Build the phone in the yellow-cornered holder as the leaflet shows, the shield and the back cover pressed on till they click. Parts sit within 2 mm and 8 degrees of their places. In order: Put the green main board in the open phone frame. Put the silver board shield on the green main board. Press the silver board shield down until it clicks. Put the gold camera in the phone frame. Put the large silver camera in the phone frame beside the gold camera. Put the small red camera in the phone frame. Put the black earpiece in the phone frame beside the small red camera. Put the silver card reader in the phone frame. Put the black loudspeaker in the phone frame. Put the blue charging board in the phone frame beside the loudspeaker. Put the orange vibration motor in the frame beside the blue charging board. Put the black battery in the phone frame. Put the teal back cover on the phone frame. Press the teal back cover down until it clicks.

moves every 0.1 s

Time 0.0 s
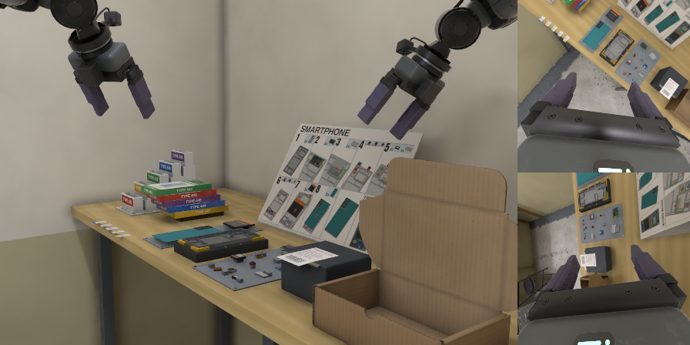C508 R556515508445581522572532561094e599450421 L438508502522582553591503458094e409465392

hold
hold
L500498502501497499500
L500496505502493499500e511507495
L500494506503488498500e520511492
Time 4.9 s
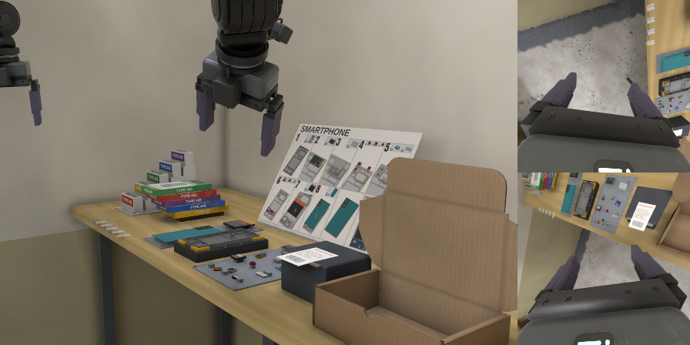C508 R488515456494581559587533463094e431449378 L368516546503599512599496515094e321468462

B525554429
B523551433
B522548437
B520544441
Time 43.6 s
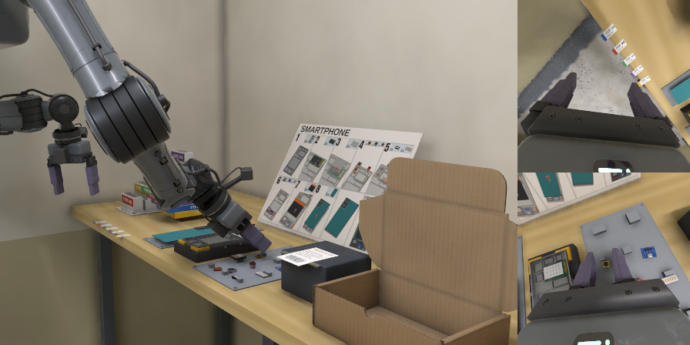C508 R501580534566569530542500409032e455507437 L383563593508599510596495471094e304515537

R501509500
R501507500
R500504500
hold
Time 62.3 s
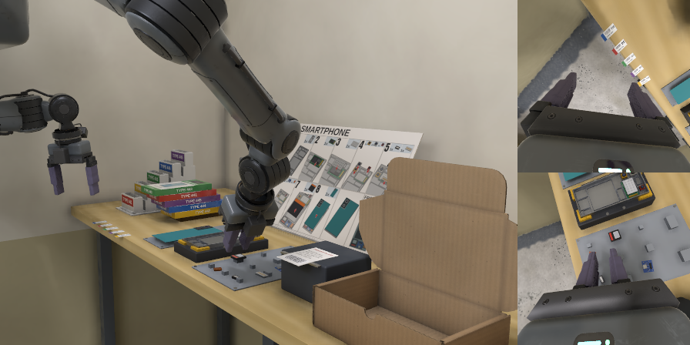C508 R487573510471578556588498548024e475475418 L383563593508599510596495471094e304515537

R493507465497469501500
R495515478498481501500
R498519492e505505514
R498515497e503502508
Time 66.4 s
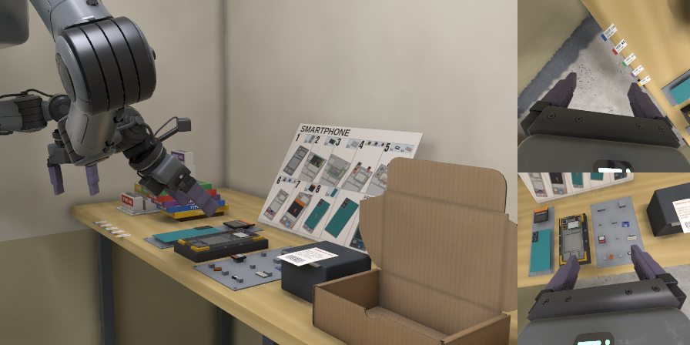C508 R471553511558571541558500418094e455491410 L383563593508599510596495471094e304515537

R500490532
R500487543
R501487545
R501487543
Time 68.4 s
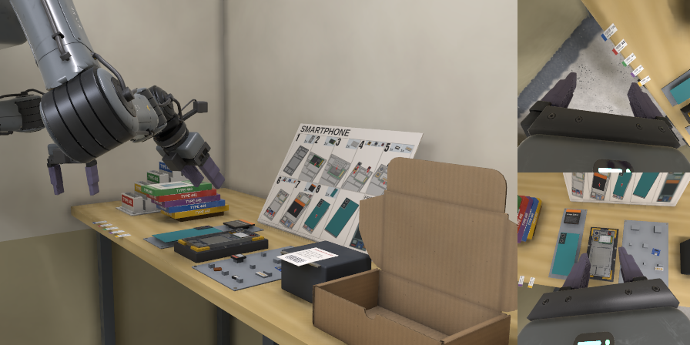C508 R473547538544574550579494439045e446505420 L383563593508599510596495471094e305515537

R504508486496484501500
R505510485495480501500e514483488
R507513480493474501500
R510515474491470501500
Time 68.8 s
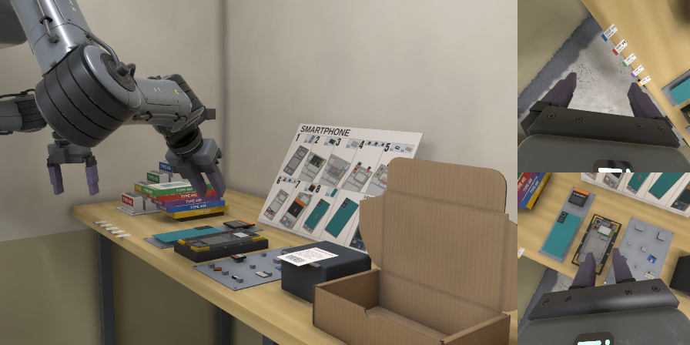C508 R475551533531578555592492461032e450498414 L383563593508599510596495471094e304515537

R509516472491468501500
R508516472491467502500
R508515472491468502500
R510514471491468501500
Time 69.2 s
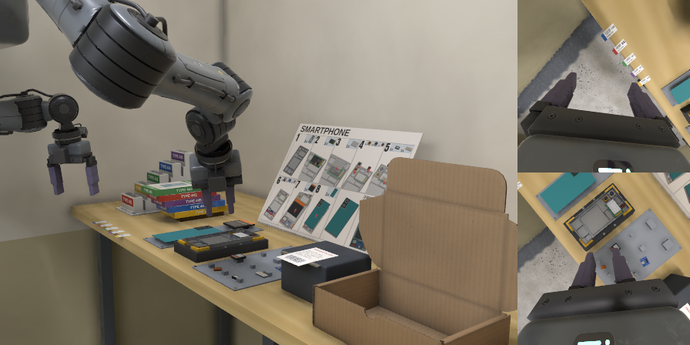C508 R480558519500586551598491515032e461487412 L383563593508599510596495471094e304515537

R510515471491468501500
R510516472491468501500
R509517474491468501500
R507522479493475501500e519495521
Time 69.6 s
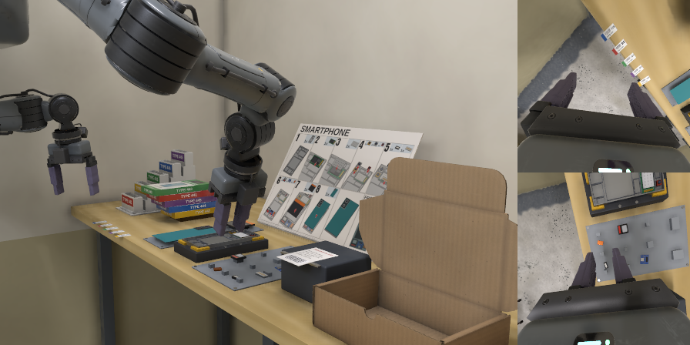C508 R484564508480591536583496555032e469484419 L383563593508599510596495471094e304515537

R505532486496487501500e513496514
R503535492498496500500e505502510
R500530498e504501509
R500519501e505497506
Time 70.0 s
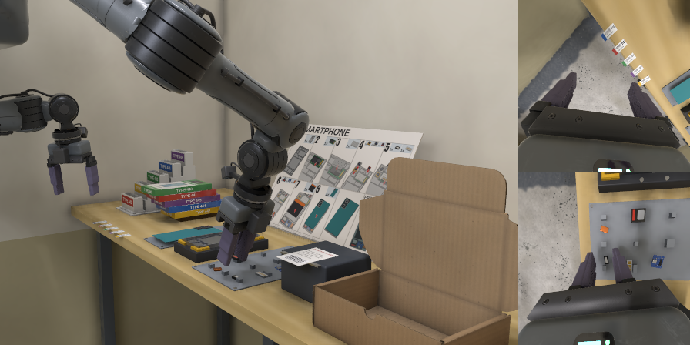C508 R486577502474593527572500570032e473484425 L383563593508599510596495471094e304515537

R501508500
hold
hold
hold
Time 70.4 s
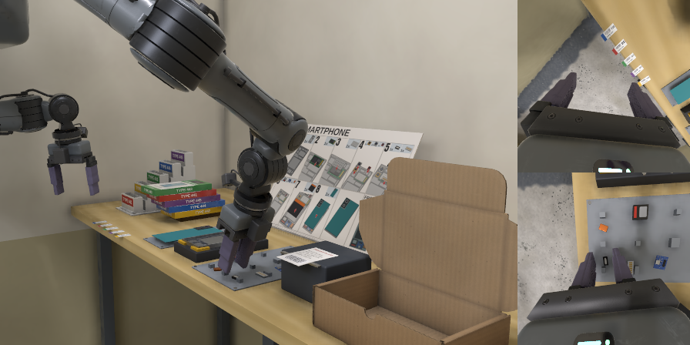C508 R486581502474593527572500569032e474483426 L383563593508599510596495471094e304515537

R501503500
R501507500500501500500
R500509500e500500501
R500508499500501500500e501499501
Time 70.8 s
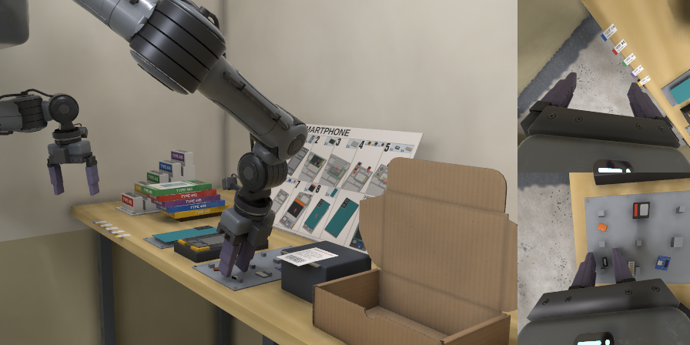C508 R486583502474593527573500569032e474484426 L383563593508599510596495471094e304515537

R501504500
R500501500500501500500
hold
hold
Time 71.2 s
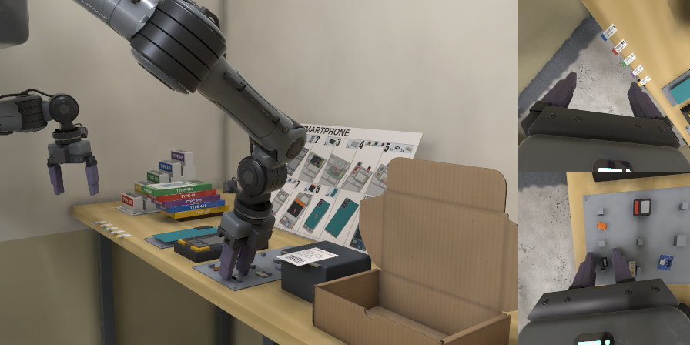C508 R487584502475593527573500568032e474484427 L383563593508599510596495471094e304515537

R500500500500500500476
hold
hold
hold
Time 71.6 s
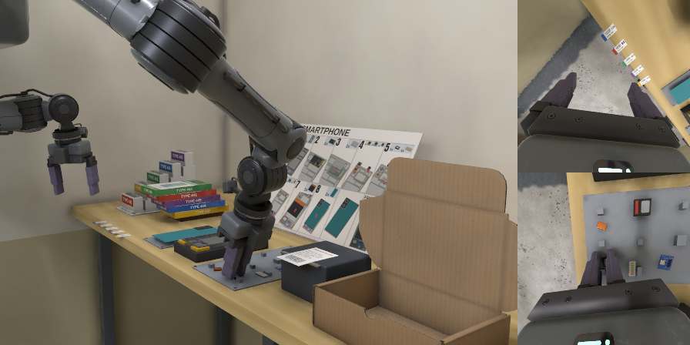C508 R487585502475593527573500568014e474484427 L383563593508599510596495471094e304515537

hold
hold
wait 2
R500484502
R500469506
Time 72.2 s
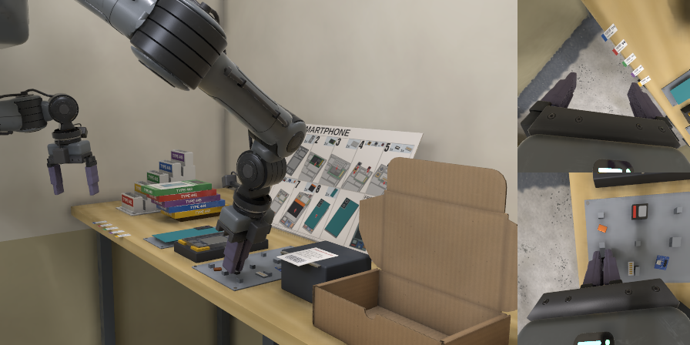C508 R486582503475593527573500568008e474483426 L383563593508599510596495471094e304515537

R503473522500501500500
R504485540500503500500
R504494552500503500500
R504498553500503500500
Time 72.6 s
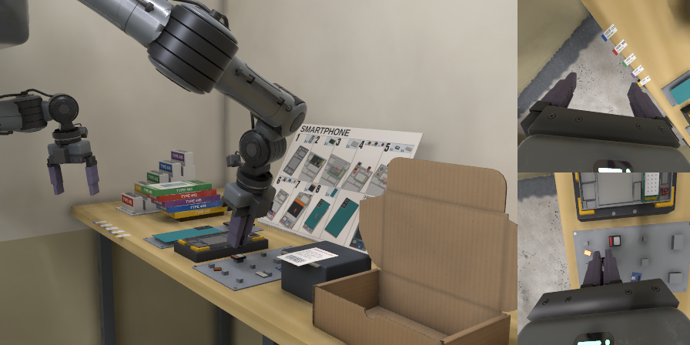C508 R488574521476593528576500565008e477484435 L383563593508599510596495471094e304515537

R505500552500503500500
R505500551500504500500
R504500552500504500500
R504500552500503500500
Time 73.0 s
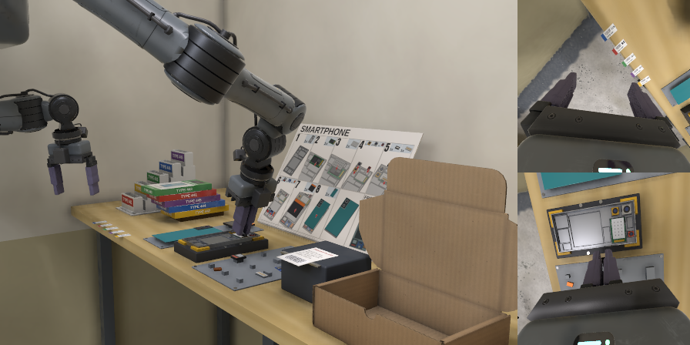C508 R489574544477593530579500561008e479488455 L383563593508599510596495471094e304515537

R505500550500503500500
R505500546500503499500
R503504535500503499500
R502508522
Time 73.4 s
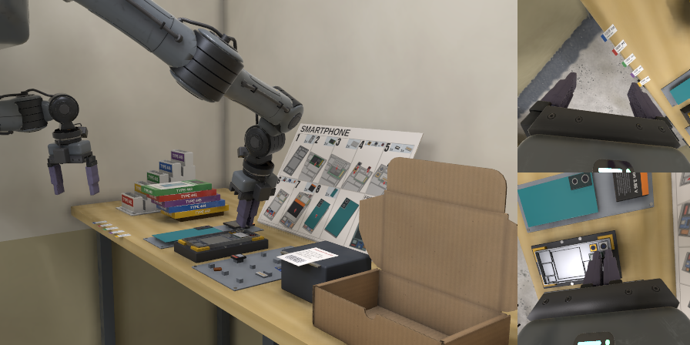C508 R490575561478593530582500557008e478488475 L383563593508599510596495471094e304515537

R501506510
hold
hold
R500501499
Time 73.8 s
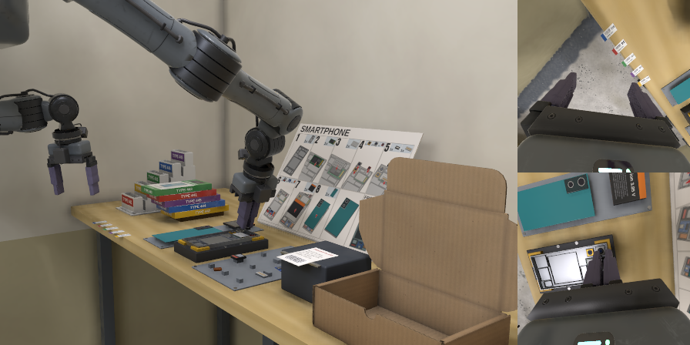C508 R491576563479593530582500557008e477488479 L383563593508599510596495471094e304515537

hold
R500503500
R500505500
R500505500
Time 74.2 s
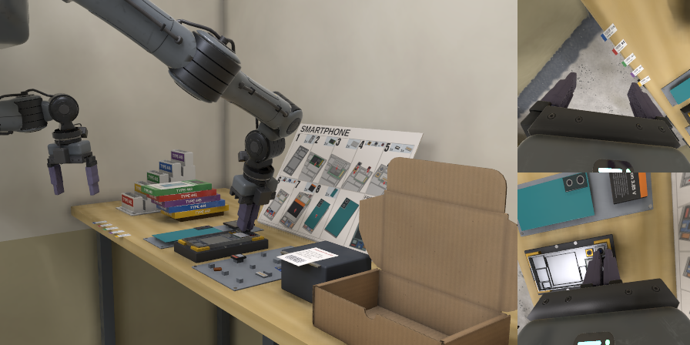C508 R491578563479593530582500557008e477488479 L383563593508599510596495471094e304515537

hold
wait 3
R499499500
hold
hold
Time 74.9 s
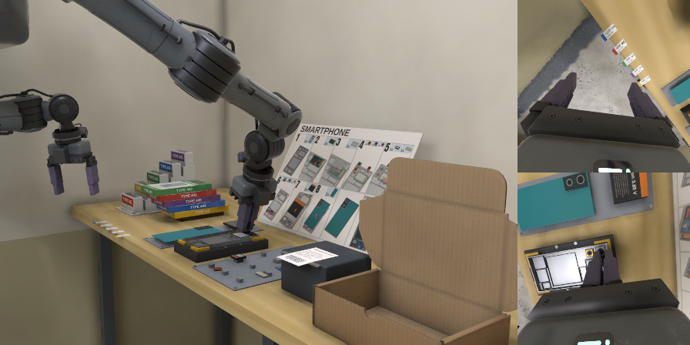C508 R491578563479593531582500557008e477488479 L383563593508599510596495471094e304515537

hold
R500500500500500500524
hold
hold
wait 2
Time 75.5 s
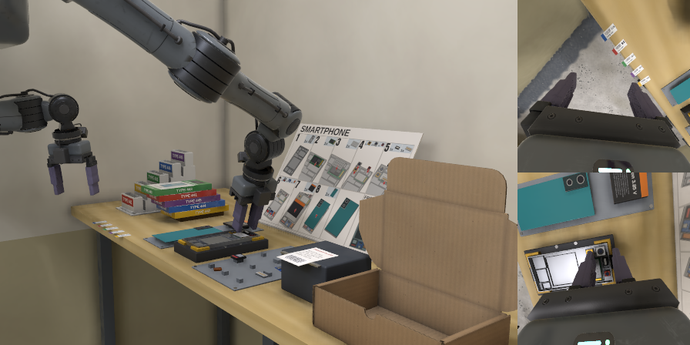C508 R491578563479593530582500557032e477488479 L383563593508599510596495471094e304515537

hold
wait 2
R500499501502506500468
R500498502504513499500
R500498500504516499500
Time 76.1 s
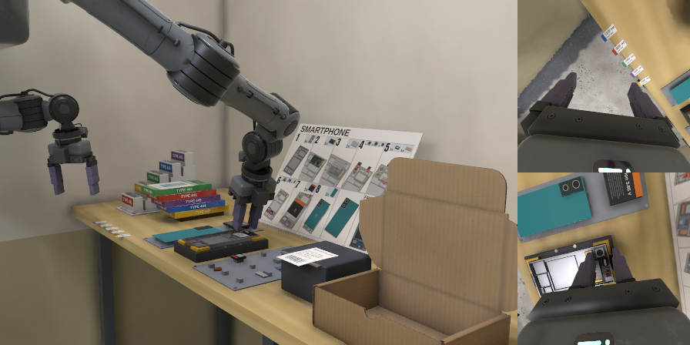C508 R491577563481592534585499552032e476490474 L383563593508599510596495471094e304515537

R500499501505517499500
R501499503506517499500
R501500502505517499500e490514479
R501500501505517499500
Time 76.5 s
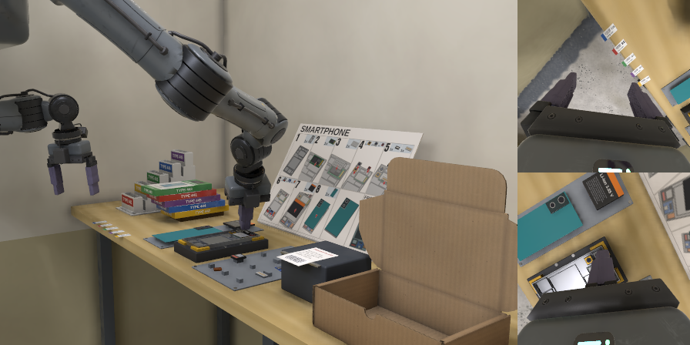C508 R491577564492590544596494528000e473495464 L383563593508599510596495471094e304515537

R501500501505517499500
R501499501505517499500
R501499501505517499500
R501500501505517499500
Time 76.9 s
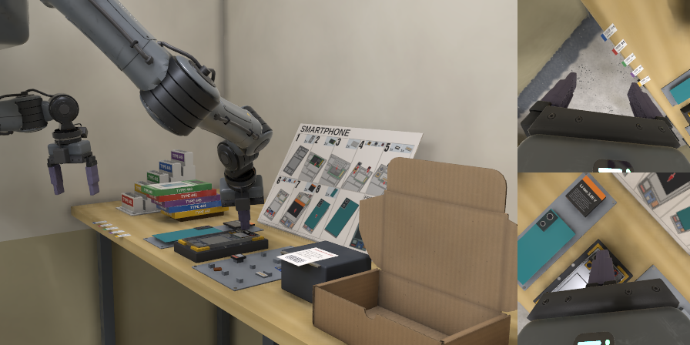C508 R491577564508586551600492499000e469500457 L383563593508599510596495471094e305515537

R501500501505516499500
R501499501505516499500
R501499501505517499500
R501500500505517499500
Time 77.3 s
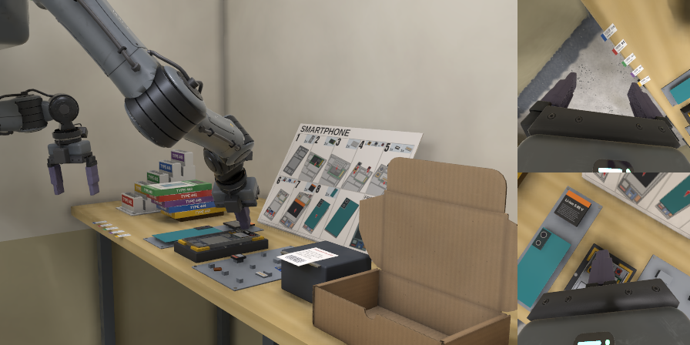C508 R492576565522582553596492473000e464504452 L383563593508599510596495471094e305515537

R501500500505517499500e485510495
R501500500505517498500
R500499500505517498500
R500499500505517499500
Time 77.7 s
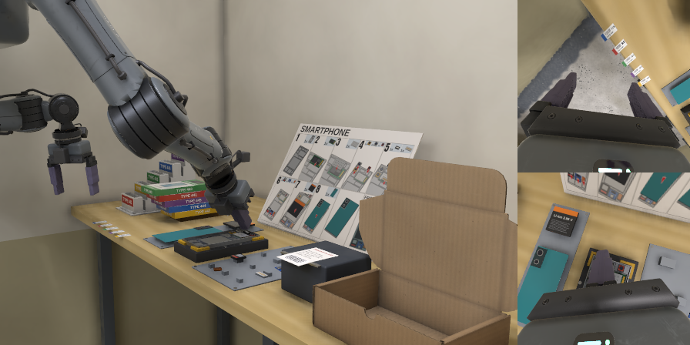C508 R492576565535578552587493451000e459508451 L383563593508599510596495471094e304515537

R502499500505517499500
R501500499505516499500
R501500499505517499500
R501500499505517499500
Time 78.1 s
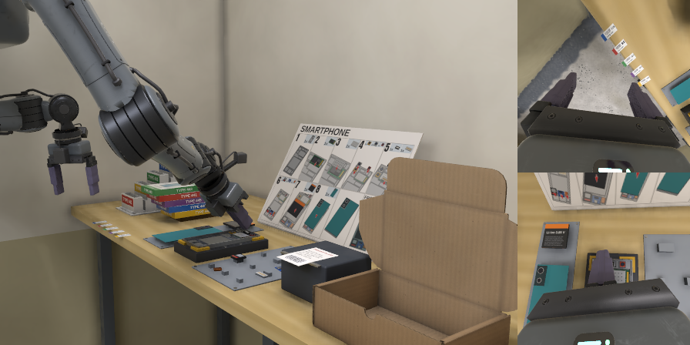C508 R493576564550573546569498428000e455511453 L383563593508599510596495471094e304515537

R500499499504516498500
R500500499502510499500
R501502500
hold
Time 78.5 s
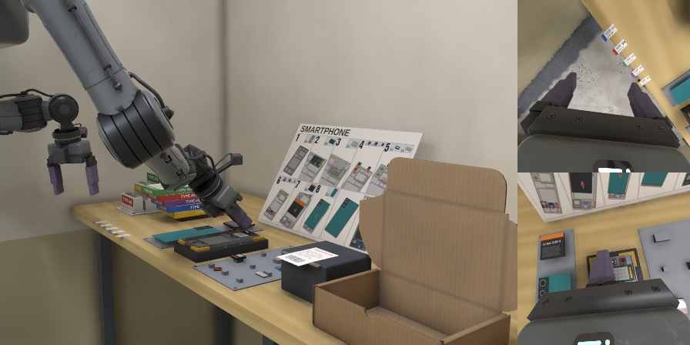C508 R493576564558571541558500418000e453512456 L383563593508599510596495471094e304515537

R500501500
R500501500
R501501499
R502500498
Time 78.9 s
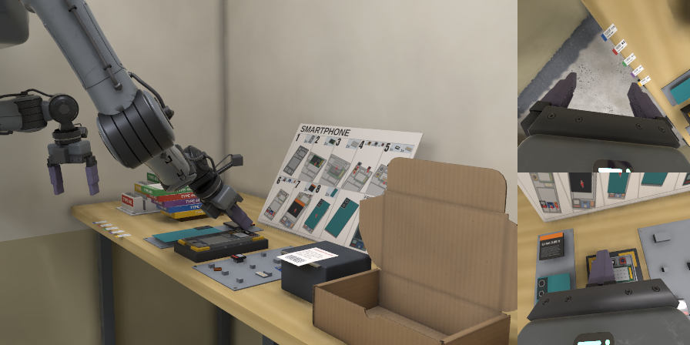C508 R493577564558571541558500418000e453512456 L383563593508599510596495471094e304515537

hold
R501500498
R501500498
R501500498
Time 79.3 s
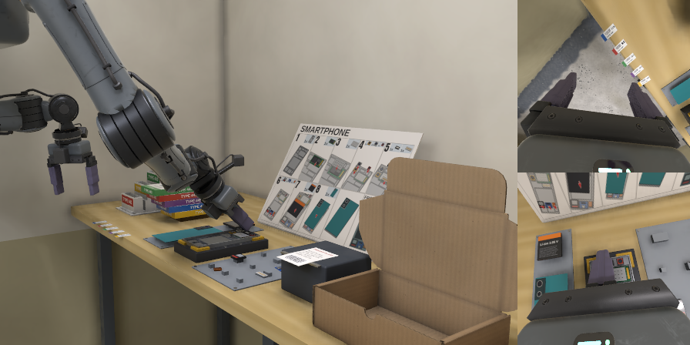C508 R494577563558571541558500418000e453512455 L383563593508599510596495471094e304515537

R501501499
R500500499
R500498500
R501499499
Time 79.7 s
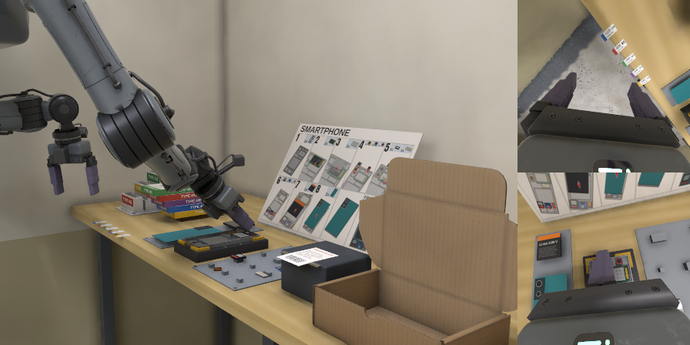C508 R494576563558571541558500418000e454511455 L383563593508599510596495471094e304515537

R502500498
R501501498
R500502499
hold
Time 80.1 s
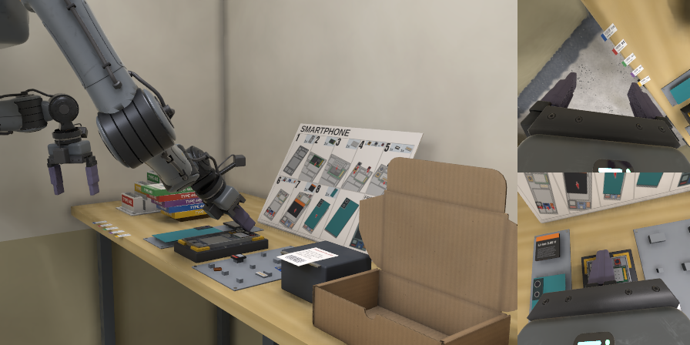C508 R494577562558571541558500418000e454511454 L383563593508599510596495471094e304515537

R499502500
hold
hold
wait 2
R500499500500500500540
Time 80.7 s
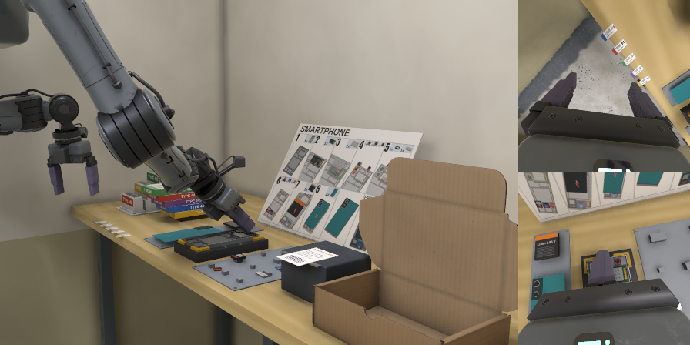C508 R494577562558571541558500418000e454511454 L383563593508599510596495471094e304515537

R500496498500500500540
R502490490500500500540
R503486479500500500540e501496476
R504491466500500500540e500494465
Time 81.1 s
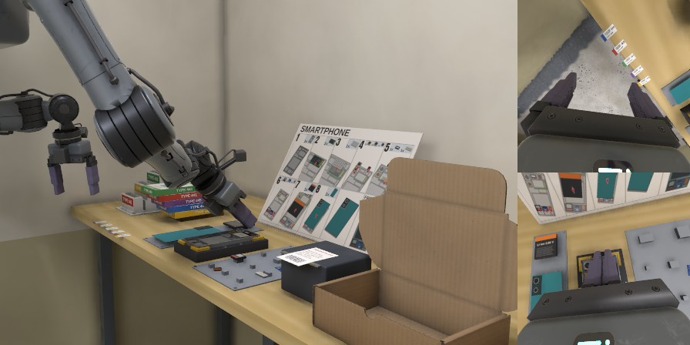C508 R495573556558571541558500418013e454510449 L383563593508599510596495471094e304515537

R505497457500500500535e501490459
R507500453
R507500453500499500500
R506500453
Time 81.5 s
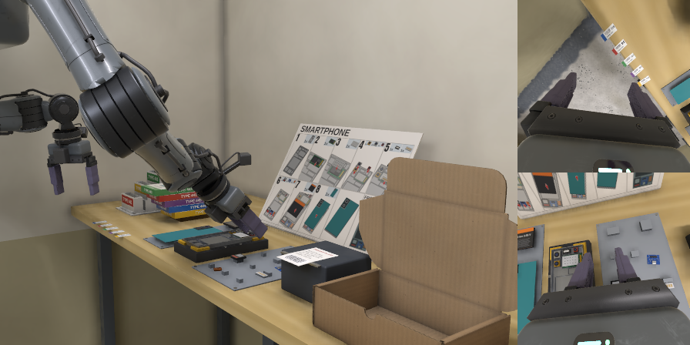C508 R498573538557571541558500419041e455504431 L383563593508599510596495471094e305515537

R506501452
R506501452
R506501453
R506504456
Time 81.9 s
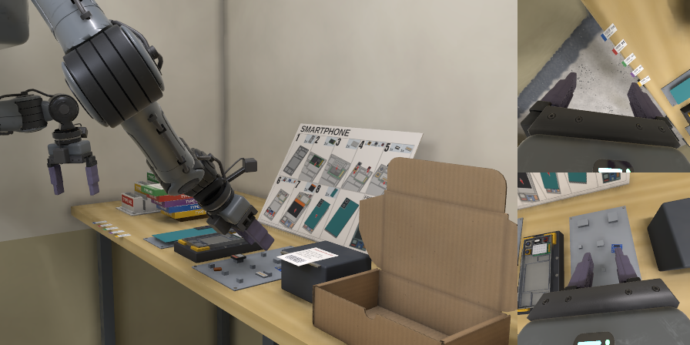C508 R501573514557571541558500419041e456493414 L383563593508599510596495471094e305515537

R505509463
R503515478
R501519492500499500500
R499513499
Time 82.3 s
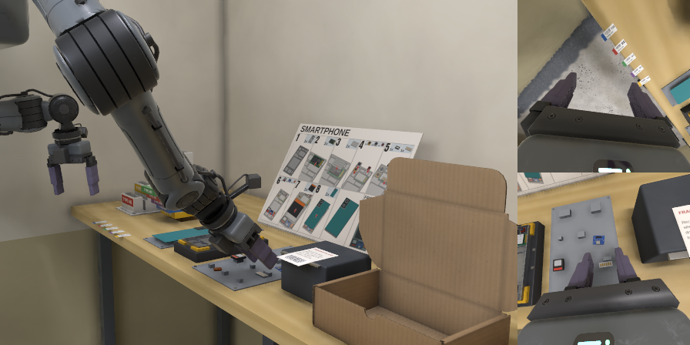C508 R502579506557571542559500419041e456490410 L383563593508599510596495471094e304515537

hold
R500500500
hold
hold
hold
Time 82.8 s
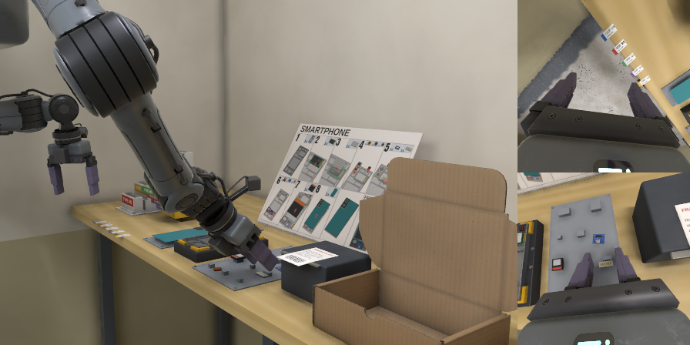C508 R502580506557571542559500419041e456490410 L383563593508599510596495471094e304515537

R500504500
R500508500
R499509500500501500500
R499508499
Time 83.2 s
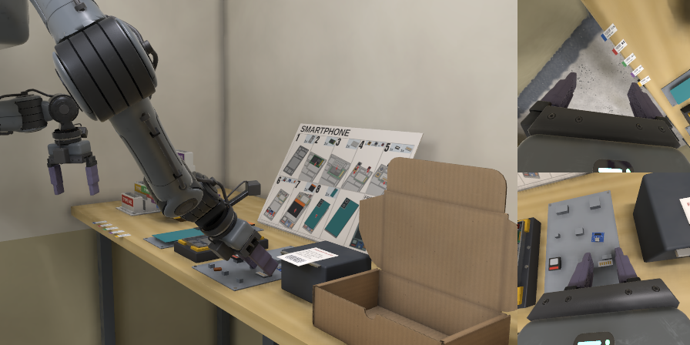C508 R502582506557571542559500419041e455492411 L383563593508599510596495471094e304515537

hold
hold
hold
R500500500500500500485
hold
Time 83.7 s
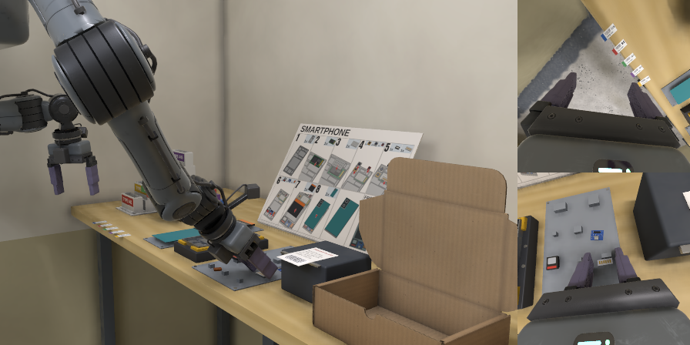C508 R502583506557571541558500419041e455493411 L383563593508599510596495471094e304515537

hold
hold
hold
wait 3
R500484501
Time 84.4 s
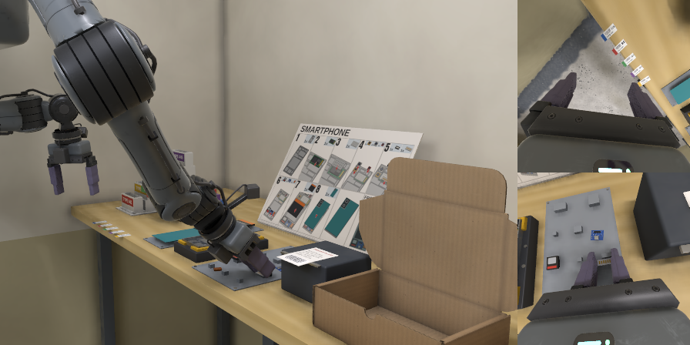C508 R502583506557571541558500419027e455493411 L383563593508599510596495471094e304515537

R499470505
R495473520
R489485538
R484493549
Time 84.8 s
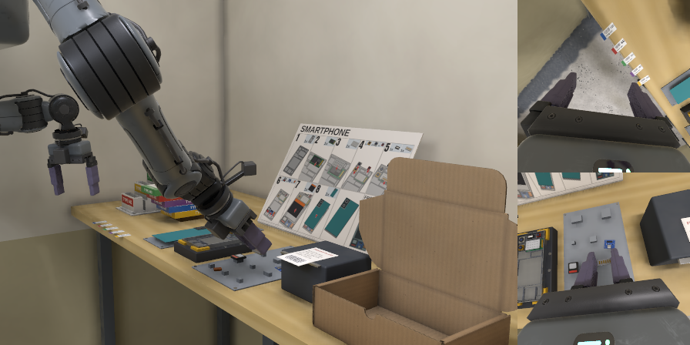C508 R500574511557571541558500419027e456493413 L384563593508599510596495471094e304515537

R484498550
R485500548
R485500548
R485500547500501500500
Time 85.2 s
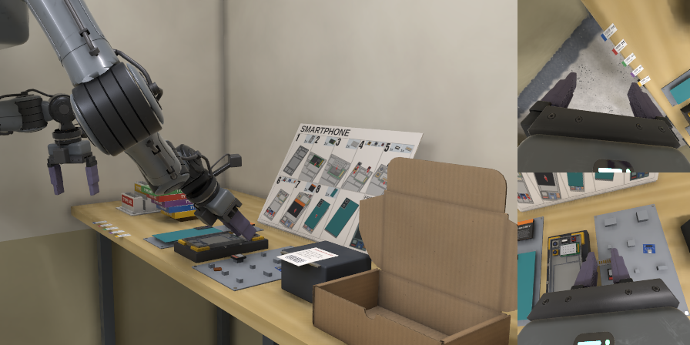C508 R492573536557571541558500419027e454505429 L383563593508599510596495471094e304515537

R487501544
R490504533e494514531
R494507521
R496506509
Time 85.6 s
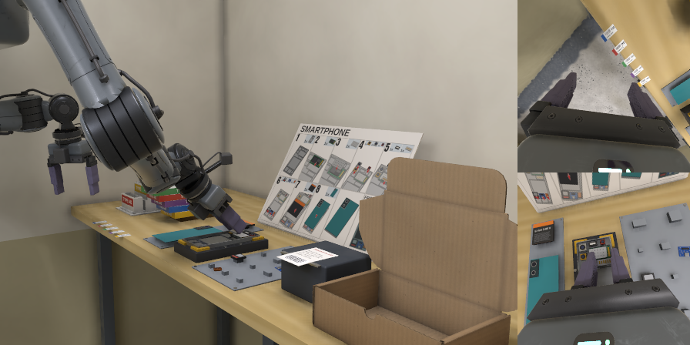C508 R487574550558571541558500418027e451511443 L383563593508599510596495471094e304515537

hold
hold
hold
R500503500
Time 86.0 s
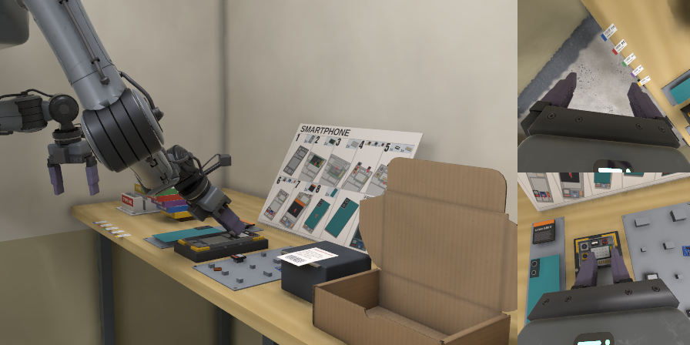C508 R487575551558571541558500418027e451511444 L383563593508599510596495471094e304515537

R500506500
hold
hold
hold
R500501500500500500514
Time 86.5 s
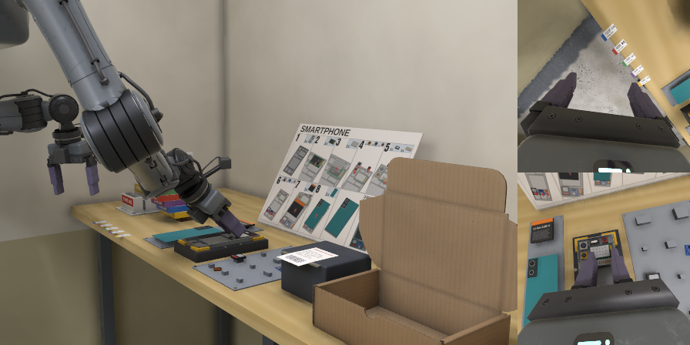C508 R487576551558571541558500418027e451512444 L383563593508599510596495471094e304515537

hold
hold
hold
R500500499
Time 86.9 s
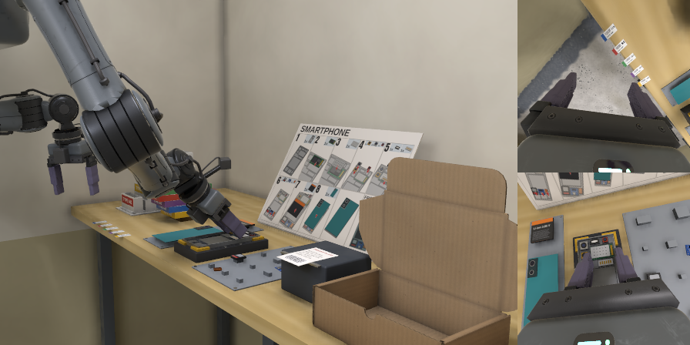C508 R487577552558571541558500418041e451512444 L383563593508599510596495471094e304515537

hold
hold
hold
R501492492500500500495
R503486482
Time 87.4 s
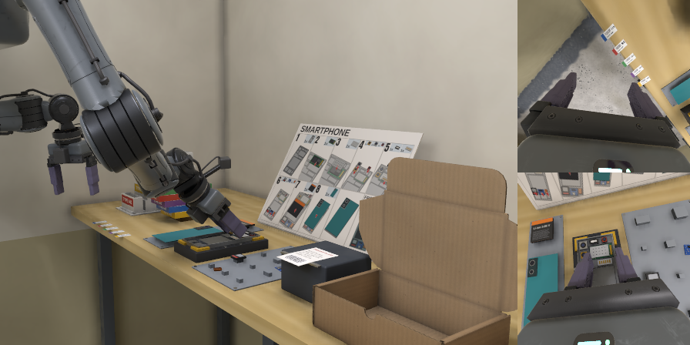C508 R487576551558571541558500418041e451511442 L383563593508599510596495471094e304515537

R505490469499500501500
R506497461
R505502459499500501500
R505504463
